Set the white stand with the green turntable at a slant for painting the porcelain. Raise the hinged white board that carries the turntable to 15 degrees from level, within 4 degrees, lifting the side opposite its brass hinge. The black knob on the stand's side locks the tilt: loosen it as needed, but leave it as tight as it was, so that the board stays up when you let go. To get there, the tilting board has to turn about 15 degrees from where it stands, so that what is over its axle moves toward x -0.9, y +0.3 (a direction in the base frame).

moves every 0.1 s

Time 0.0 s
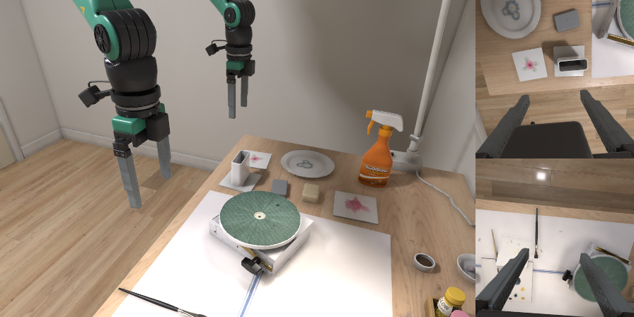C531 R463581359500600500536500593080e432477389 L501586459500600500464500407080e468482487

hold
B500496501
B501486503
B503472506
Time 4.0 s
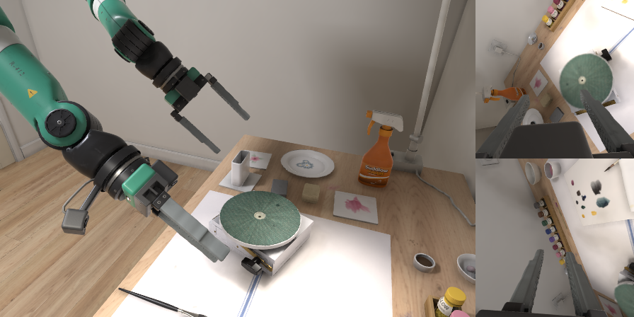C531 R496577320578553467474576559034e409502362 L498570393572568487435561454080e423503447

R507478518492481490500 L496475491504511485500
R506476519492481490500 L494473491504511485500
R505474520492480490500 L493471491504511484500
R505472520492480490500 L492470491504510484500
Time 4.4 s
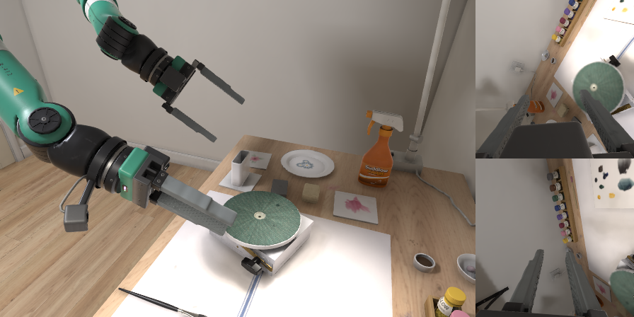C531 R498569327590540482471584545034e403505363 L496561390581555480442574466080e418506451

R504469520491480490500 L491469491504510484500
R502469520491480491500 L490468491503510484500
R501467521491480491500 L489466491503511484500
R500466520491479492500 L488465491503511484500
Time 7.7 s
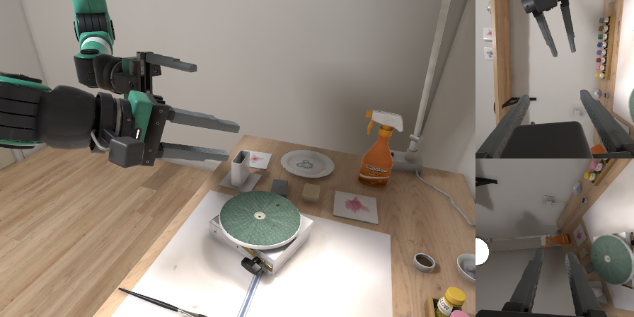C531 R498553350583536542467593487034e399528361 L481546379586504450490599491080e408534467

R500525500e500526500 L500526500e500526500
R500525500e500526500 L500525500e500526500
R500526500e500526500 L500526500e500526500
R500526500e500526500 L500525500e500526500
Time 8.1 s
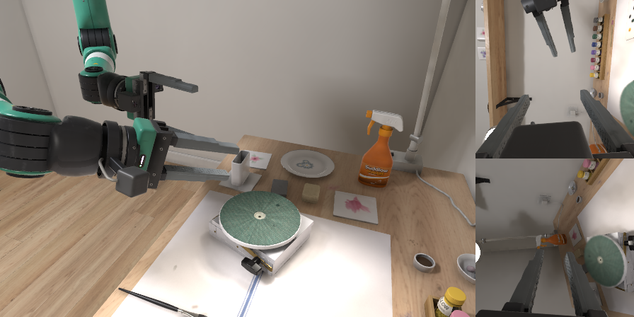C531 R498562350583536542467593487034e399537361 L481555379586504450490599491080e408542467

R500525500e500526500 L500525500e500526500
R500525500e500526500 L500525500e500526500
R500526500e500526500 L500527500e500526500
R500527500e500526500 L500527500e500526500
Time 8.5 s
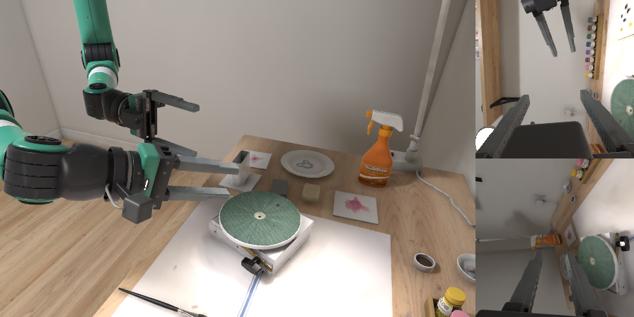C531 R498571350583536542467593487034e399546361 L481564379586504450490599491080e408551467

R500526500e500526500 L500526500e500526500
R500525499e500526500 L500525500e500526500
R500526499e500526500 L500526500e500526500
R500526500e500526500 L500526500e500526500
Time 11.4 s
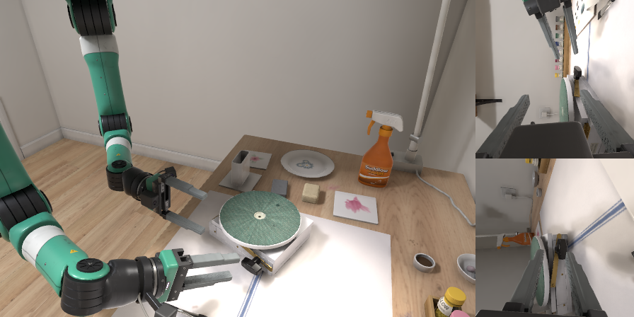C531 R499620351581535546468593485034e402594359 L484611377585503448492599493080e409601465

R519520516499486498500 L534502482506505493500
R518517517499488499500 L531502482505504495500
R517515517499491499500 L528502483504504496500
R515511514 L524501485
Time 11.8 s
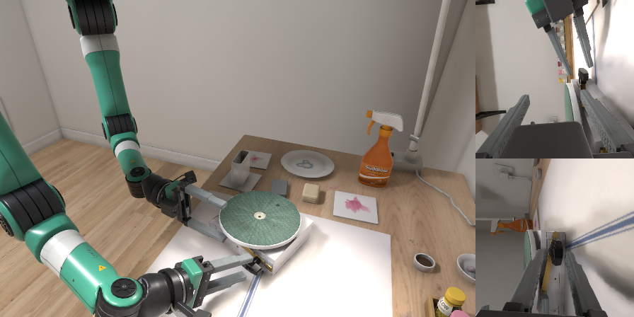C531 R506626357575534557473594479034e413587354 L495611371583500444499600499080e414599458

R512509511500497500500 L519501488
R507506507 L512501492
hold
R501501501
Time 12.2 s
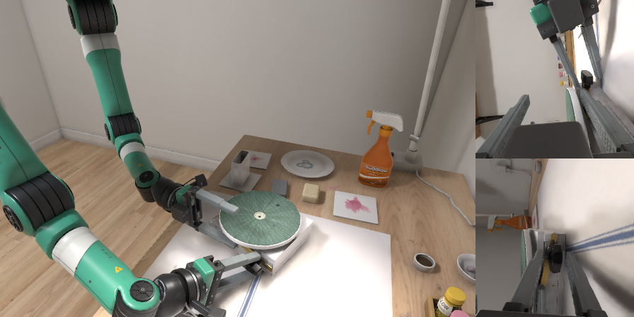C531 R509628360573534559474594479034e417583353 L500612368582500443500600500080e418597454

R500500500500500500466
hold
hold
hold
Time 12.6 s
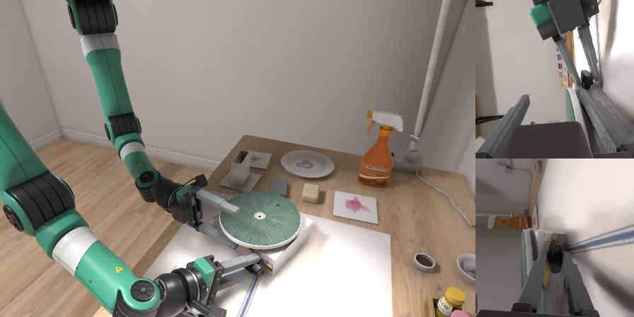C531 R509628360573534559474594479023e418583352 L500612368582500443500600500080e418597453

hold
R500501500499500501500
hold
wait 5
R501502499
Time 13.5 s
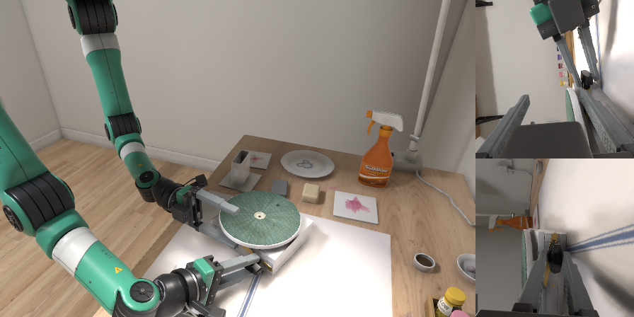C531 R509628360573533559475594479023e417583353 L500612368582500443500600500080e418597453

hold
hold
hold
hold
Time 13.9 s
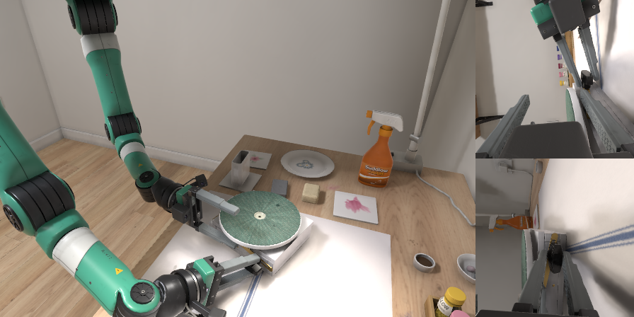C531 R509628360573533560475594479023e418583352 L500612368582500443500600500080e418597453

R500501500489496493500
R500501500479491485500
R500502500469486478500
R500502500463484474500
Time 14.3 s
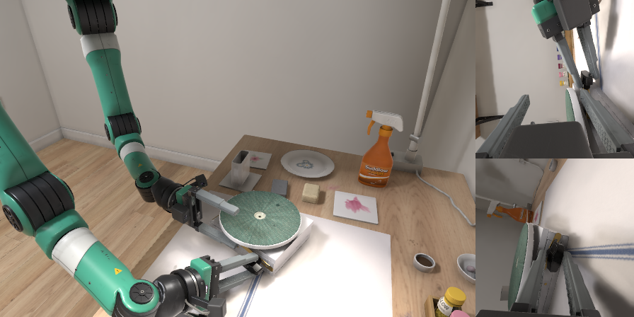C531 R509628360573533559494590457025e418583352 L500612368582500443500600500080e418597453

R501502500461483472500
R501501500461483470500
R500501500460482470500
R499500500461482470500
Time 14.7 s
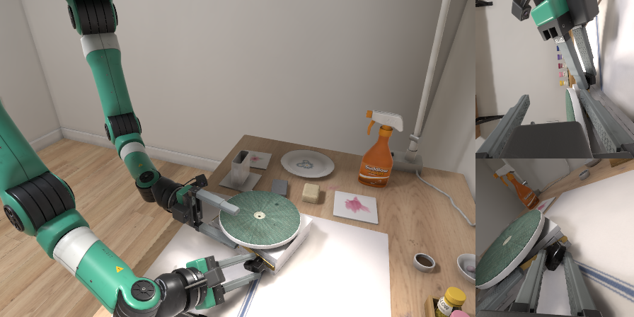C531 R510629360574534558531559425026e417584353 L500612368582500443500600500080e418597453

R499500500462482471500
R499500501466483473500
R501500500472487477500
R501501501478490482500 L500500501
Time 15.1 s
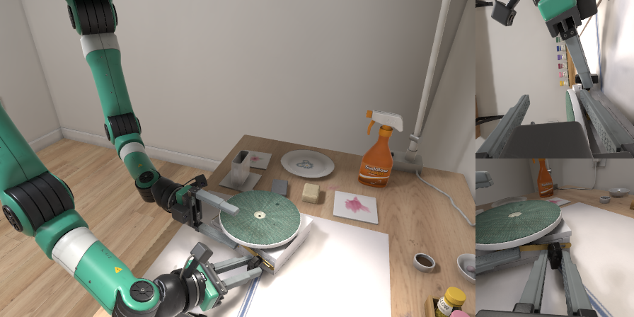C531 R509629359573534559558514420021e417583352 L500612367582500443500600500080e418597453

R501501501486494489500
hold
hold
hold
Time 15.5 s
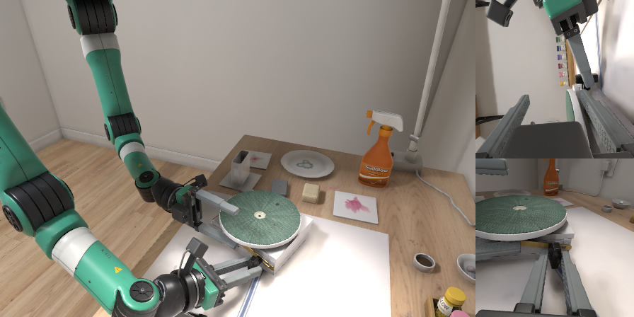C531 R509629359573534559562502422020e417583352 L500612368582500443500600500080e418597454

hold
L501498501500498500500
L502496502500497500500
L501493503498497497500
L499492503495499494500
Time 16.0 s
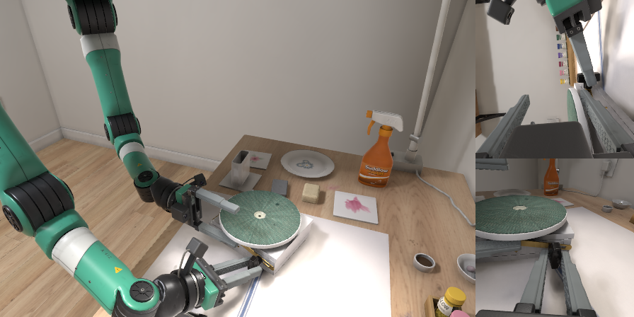C531 R509629359573534559562502422020e417583352 L500611368583499445501600500080e418597453

L496491504493500492500
L495489504492500490500
L495488504491500490500
L494488505491500489500
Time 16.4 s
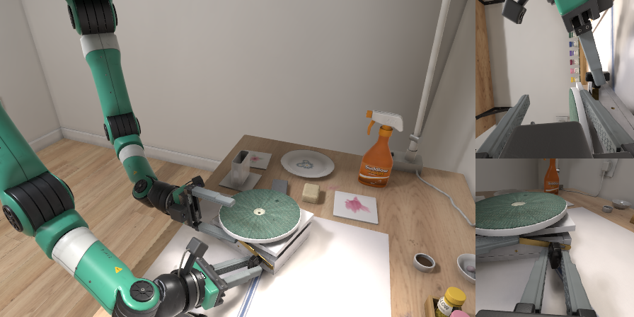C531 R509629359573534559562502422020e417583352 L499608369583486446511599491080e418597452

L495490505492500490500
L495492504494501492500
L496494503495501494500
L497495502
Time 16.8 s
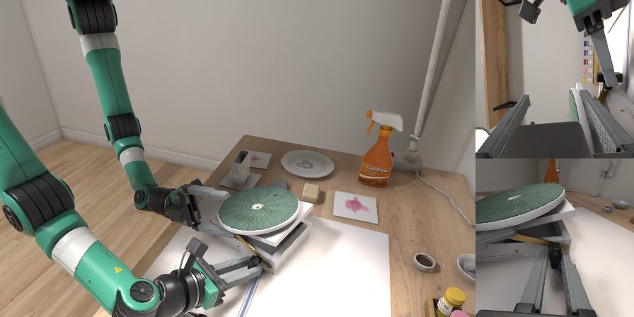C531 R509629359573534559562502422020e418583352 L497605371580473447521596483080e419596451

L499497502498500498500
hold
L500500501
hold
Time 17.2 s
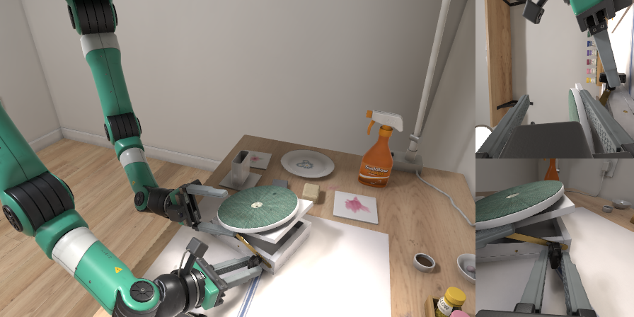C531 R509629359573534559562502422020e418583352 L497604371580471447522596481080e419596451

hold
hold
R501501501510505508500
R501501501520510516500
R502501501532515526500
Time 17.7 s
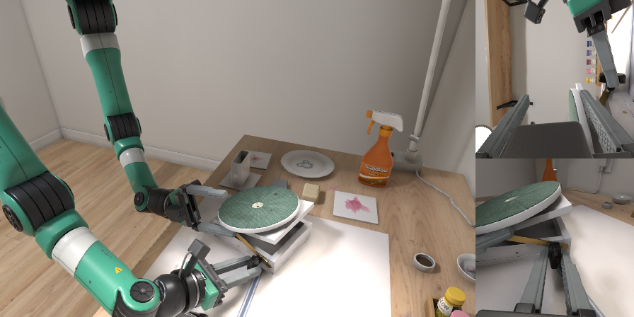C531 R509629360573534560559514420020e418583352 L497605371580471447522596481080e419596450

R502500500539519532500
R503501500544522536500
R503501499545524537500
R503501499544524537500
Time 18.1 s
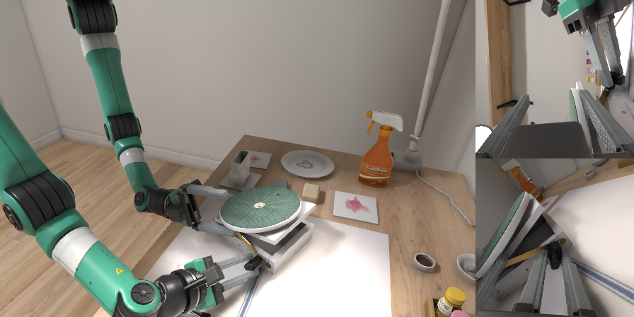C531 R509628360572534561532561428021e418582352 L497605371580471448522596482080e419596450

R503501499542522535500
R503501499538520532500
R503502499534518529500
R502503499528515525500 L502501499501500501500
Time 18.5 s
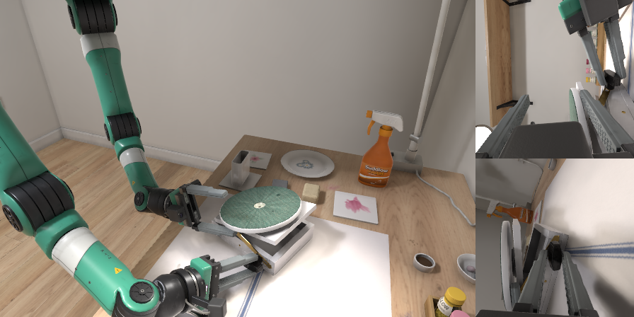C531 R509628360573533560485593467023e418583352 L497605371580472447522596482080e419596450

R502504500523512520500 L502504498503500503500
R501504500515508514500 L502504498
hold
hold
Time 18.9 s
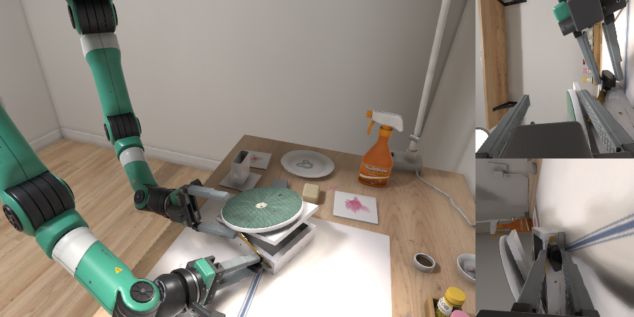C531 R509628360573533560468594486024e418583352 L497606371581475447520597484080e419596451

hold
hold
R501504499509505509500
R501504499516509514500
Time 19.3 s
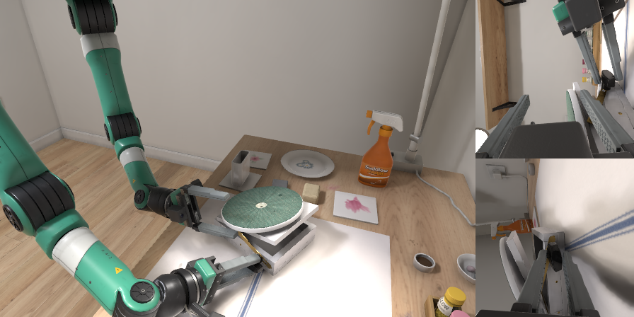C531 R509628360573533560465593491024e418583352 L497606371581475447519597484080e419596451

R501504499519510517500
R501504500518510516511
R501504500512507512500
hold
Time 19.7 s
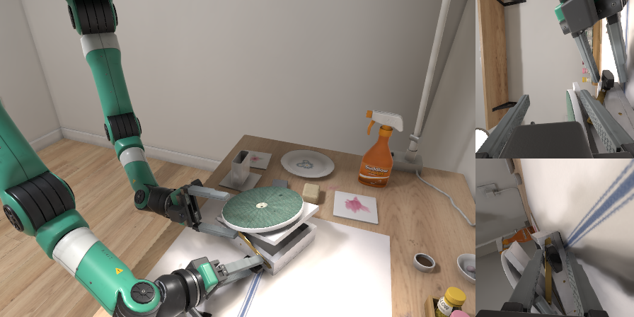C531 R509629360573534559451587511035e418583352 L497606370581475447519597484080e419596451

R500501500503502504500
R499501500 L499501500
R495498496 L494502497501500502500
R489495492500500500500 L487502495503500503500
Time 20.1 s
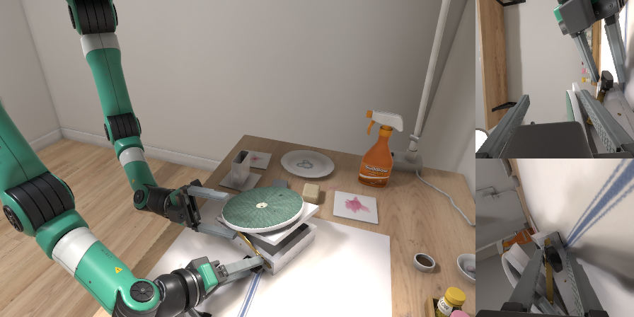C531 R509629359573534559450585513036e417583352 L497606370581476447518597485080e419596451

R481488485499500499500 L478500497505500505500
R476482481497499498508 L471497502505500505500
R473476478494497495500 L466493510506500506500
R472472478491495493520 L462489517505501505500
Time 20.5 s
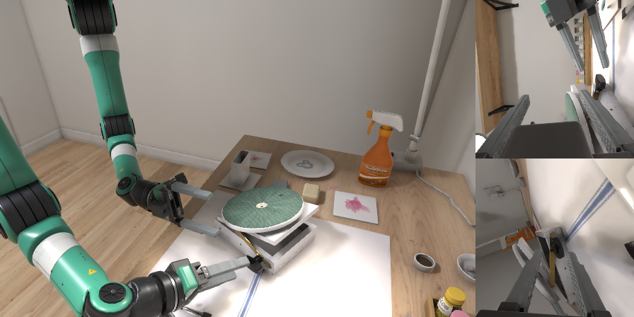C531 R501622352573534559452588508047e410588353 L487605371583485446512599491080e413599457

R474468479489494491500 L460485524505501504500
R476467482488494490500 L460483528503500503500
R481469485489495491500 L463482530502500502500
R485473489491495492500 L467483527
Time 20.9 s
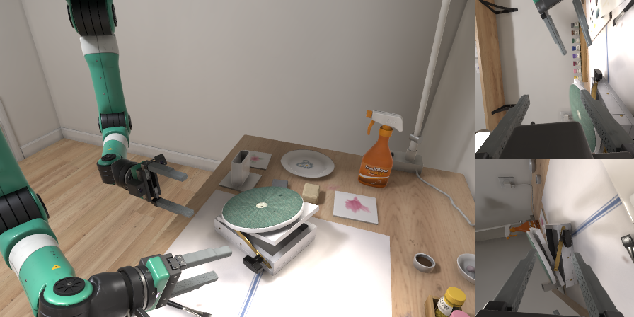C531 R493613347573535559461592494056e405590352 L475600379583490445508600495080e406602472

R491482493494497495500 L478488519
L490493510
hold
hold
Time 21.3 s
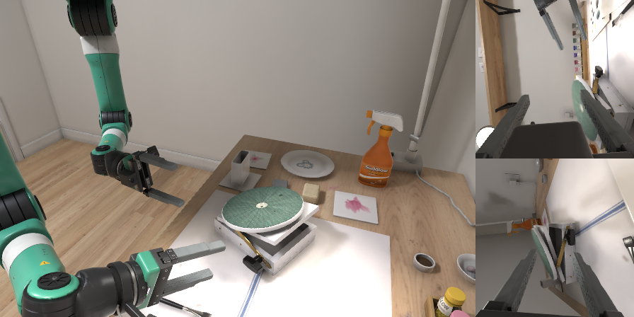C531 R491608345573535559465593488056e404590351 L469597384583491444508600495080e404602478

hold
L500500500
hold
hold
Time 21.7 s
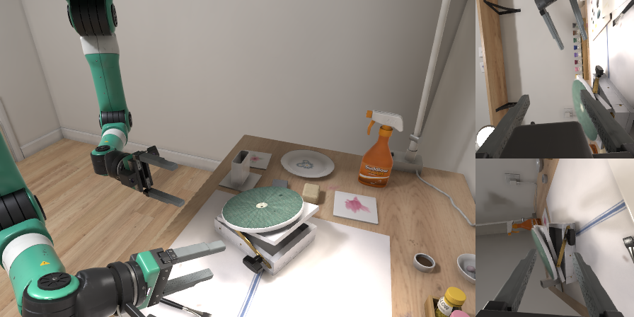C531 R491608345573535559465593488056e404590351 L469597384583490445508600495080e404602478

hold
hold
hold
hold
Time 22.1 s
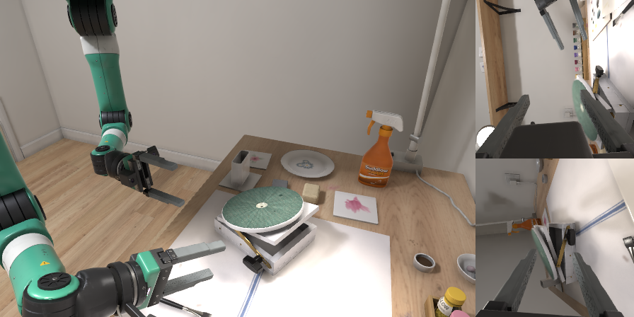C531 R491608345573535559465593489056e404590351 L469597384583490445508600495080e404602478

done
